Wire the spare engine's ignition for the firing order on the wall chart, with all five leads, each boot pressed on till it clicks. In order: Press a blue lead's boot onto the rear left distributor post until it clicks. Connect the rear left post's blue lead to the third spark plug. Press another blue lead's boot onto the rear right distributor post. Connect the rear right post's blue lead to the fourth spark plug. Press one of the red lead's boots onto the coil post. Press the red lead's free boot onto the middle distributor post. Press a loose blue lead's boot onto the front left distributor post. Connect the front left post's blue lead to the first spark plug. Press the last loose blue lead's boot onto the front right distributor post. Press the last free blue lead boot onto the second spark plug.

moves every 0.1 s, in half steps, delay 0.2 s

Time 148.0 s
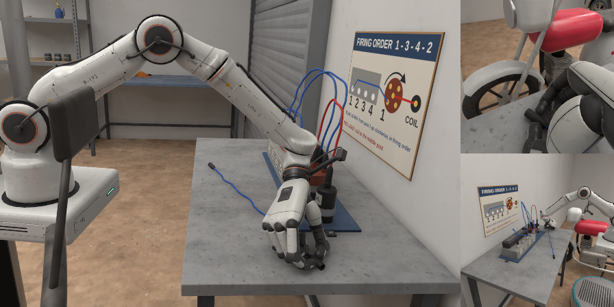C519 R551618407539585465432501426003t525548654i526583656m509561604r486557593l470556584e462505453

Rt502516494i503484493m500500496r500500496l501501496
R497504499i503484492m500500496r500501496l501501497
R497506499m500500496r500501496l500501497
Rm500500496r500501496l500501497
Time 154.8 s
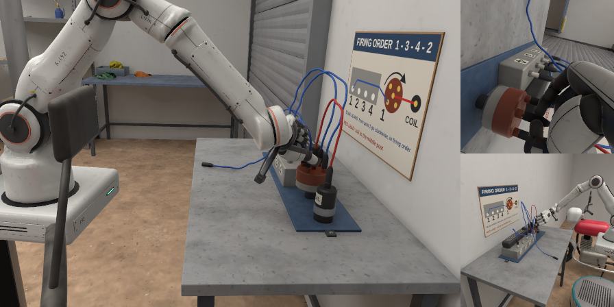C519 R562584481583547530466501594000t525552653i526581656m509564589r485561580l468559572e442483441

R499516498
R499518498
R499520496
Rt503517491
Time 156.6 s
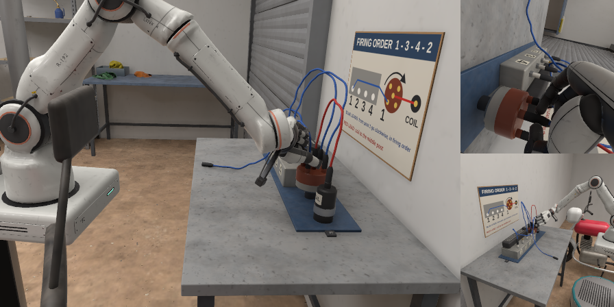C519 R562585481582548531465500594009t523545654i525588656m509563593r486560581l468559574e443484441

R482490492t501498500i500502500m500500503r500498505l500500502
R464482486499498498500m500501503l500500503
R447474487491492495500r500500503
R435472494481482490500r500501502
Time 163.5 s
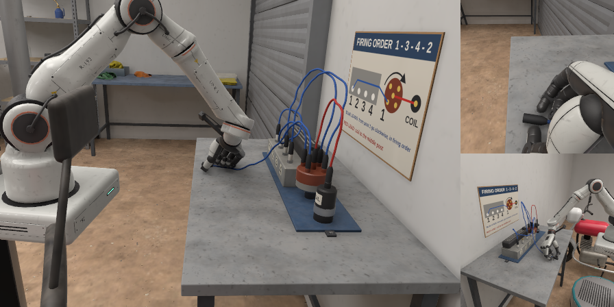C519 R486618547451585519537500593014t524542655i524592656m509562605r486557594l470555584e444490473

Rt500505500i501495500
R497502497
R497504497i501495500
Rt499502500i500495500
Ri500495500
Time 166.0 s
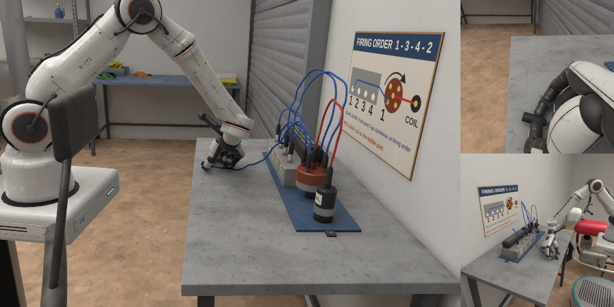C519 R485618547451585519537500593000t525550654i526579656m509564589r486560580l469559573e444490473

R509448501498498484500t503518492i503484491m500500499r499502499l500500499
R516430502495498472500t502514494i502487494m500500498r499502498l500501499
R527422502494496464500t502513494i502488494m500500499r500501499
R538422502492496458500t503516493i503486493l501500500
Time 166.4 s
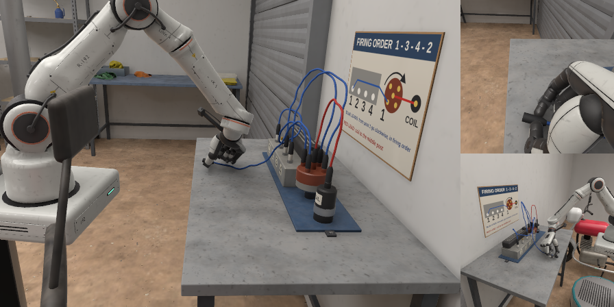C519 R487613547456588518536499593000t524550654i526579656m509564589r486561579l469559572e441486472

R543428504490496454500t503518492i503484491m500500501
R545436506491494452500t503519490i503482489
R550442506491494452500t503520490i503481489
R552448505491496452500r499500500
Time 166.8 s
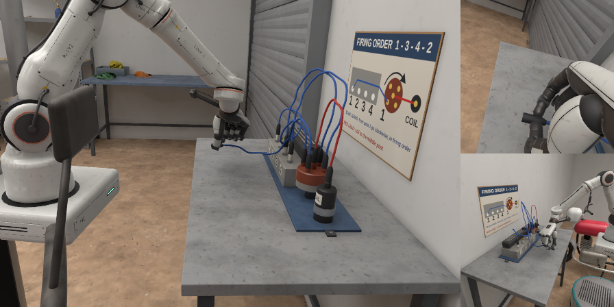C519 R497597548484598512533494594000t524550655i526579656m509564588r486561579l469560572e427476468

R553454504491496452500
R552460505491496452500
R549466504493496455500
R545472504494496459500
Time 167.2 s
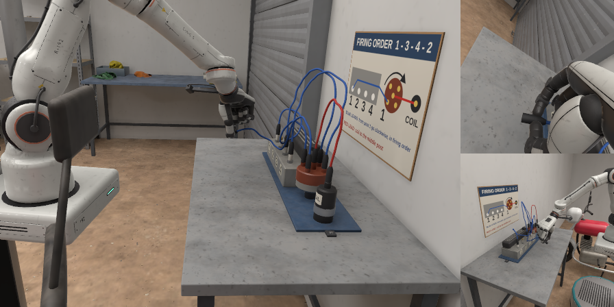C519 R510586549519598506526489596000t524550655i529579656m509564589r485561579l469560572e419472466

R539480501495498465500
R530486501496500474500t504521489
R524490501496498480500
R522492500497498482500
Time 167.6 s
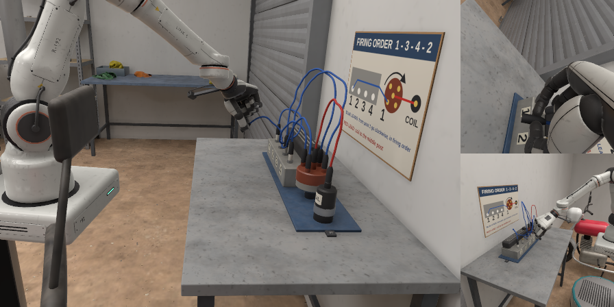C519 R522580550547588503519487597000t524550655i529579656m509564589r485561579l469560572e416471466

R523490499497498482500t504517492i499486492
R523492499497498482500t505518491i500485491
R524492501497498482500t504515492i501488493m500500499
R524492501496498480500t503514493i502489494
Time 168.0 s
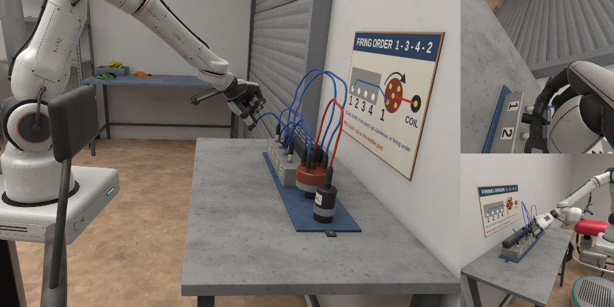C519 R528578551559581501516487598000t524550655i527579656m509564589r485561579l469560572e417471468

R526492500496498480500t502511495i499491496
R526494500496498480500t502512494i501490495
R530494501497498477500t502510495i501492496m500500501
R544498502496496469500t502512494i502490494
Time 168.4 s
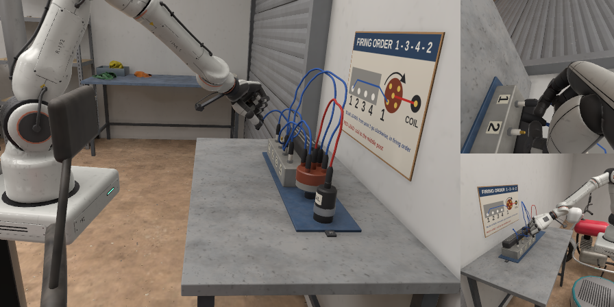C519 R535576551570572500513487598001t525550655i526579657m509564588r485561579l469560572e418472469

R556504501494496464500t503515493i503487493
R556512499495498465500t503517492i503485492
R547516499495498472500t503519491i503483491
R533518497497498482500t503520490i503481489
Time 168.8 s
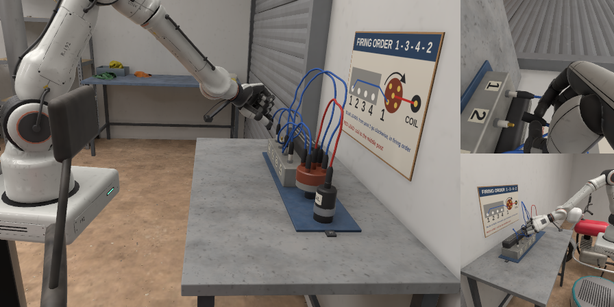C519 R545576552583556499509488599001t525550655i526579657m509564589r485561579l469560572e424476473

R521514498498498490500
R508506499t503518491i503483490
R499502498t502514494i501487493m500500499r500501499
R497498499502500499500t501509496i501491496l500500499
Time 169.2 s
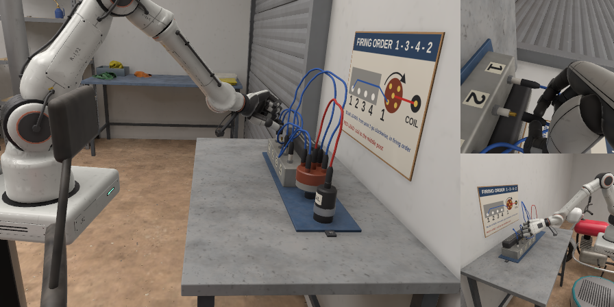C519 R554579552590544499506490599000t525550655i527579657m509564589r485561579l469560572e431481476

hold
Rl501500500
Ri502491495m500500501r500500501l501500501
R497498499497500497500
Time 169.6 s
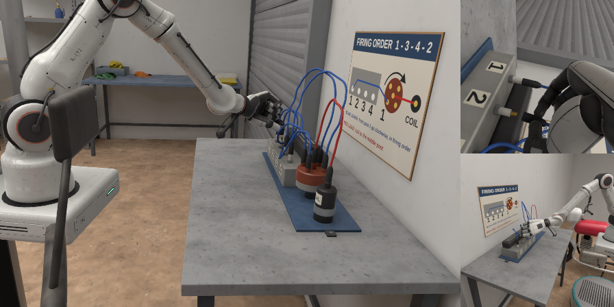C519 R554579552590543499506490599001t525550655i526579657m509564588r485562578l468560571e431481477

R498500501491500493500
R499500503491500493500
R499498503491500495500
R500500500494500496500
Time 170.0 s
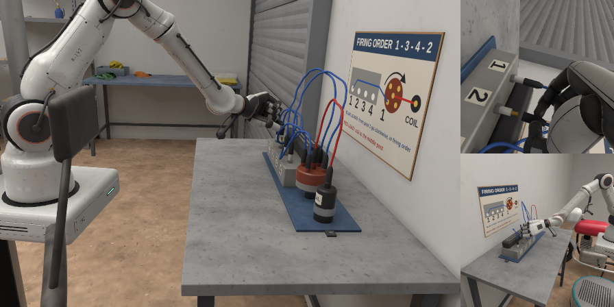C519 R554579553591541497506494600001t525550655i526579657m509564589r486562579l468560572e431482477

R499504498
R499508498
R497510499
R497510499
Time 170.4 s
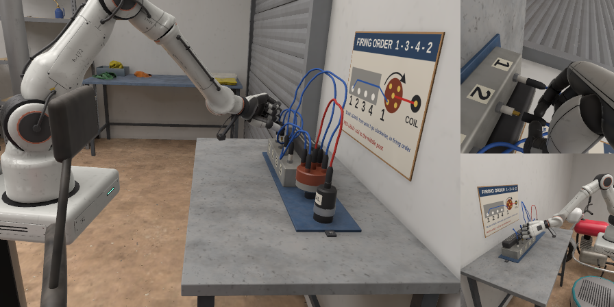C519 R555580553592538496506497600001t525550655i526579657m509564589r486562579l468560572e432482478

R497510497
R497510497
R499510496t502511495i502490494
R499510496502500499500t502512494i502488493
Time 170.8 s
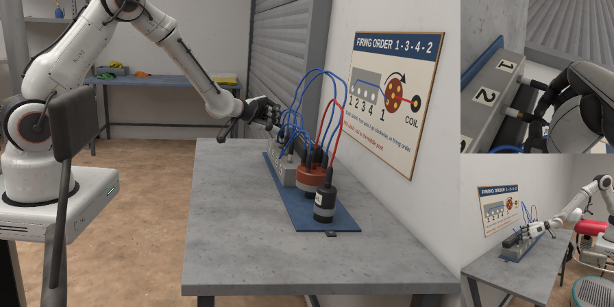C519 R555583553592538496506497600001t525550655i526580657m509564589r486562579l468560572e433483479

R499512496t502514493i502486492
R499512496503500501500t503516493i503485492
R498514494503500501500t503518492i503483491
R498516494t504520490i504481489
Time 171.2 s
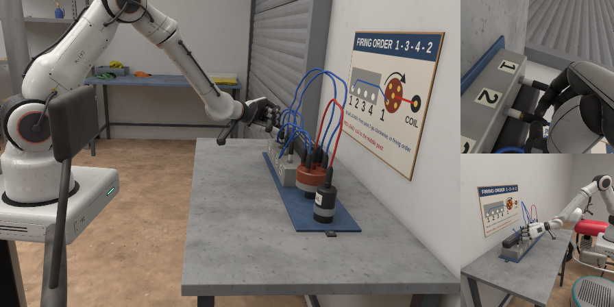C519 R555584553593538497506496600000t524550654i526579656m509564589r486562579l468560572e434484480

R498518494503500501500
R498520494
R498522494
R498522494
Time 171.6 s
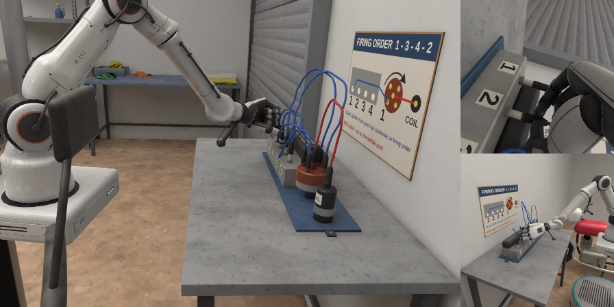C519 R555584553593538498505493600000t523551654i526579656m509564589r486562579l468560572e434485480

R498518494
hold
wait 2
R499508496t504514494i503486493
R499498496t501504498i501496498
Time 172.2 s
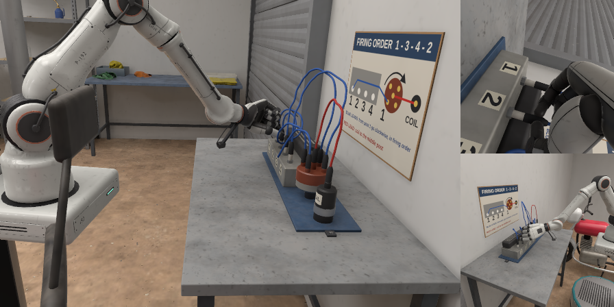C519 R555585553593538498505493600000t522551654i526579656m509564589r486562579l468560572e435485480

R499498496t500499500i500501500
R499498498t499499500i499501500
Rt500498500i500501500
R499496498t500498500i500502500
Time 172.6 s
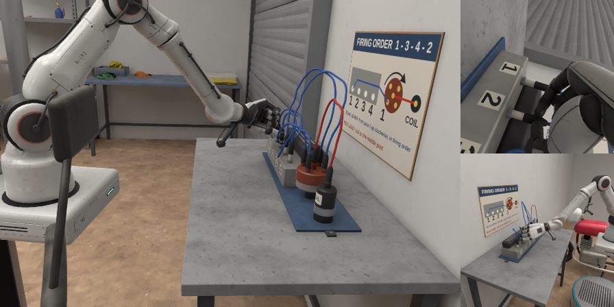C519 R555585553592539497506493600002t523549655i526581656m509564589r486562579l468560572e434485480

Rt500494500i499508500m500499503r500499502l500499502
Rt501494500i499508500m500498509r500497505l500499504
Rt501497500i499505500m500497511r500497509l501498505
Rt502501500i500501500m500499510r500499506l502497507
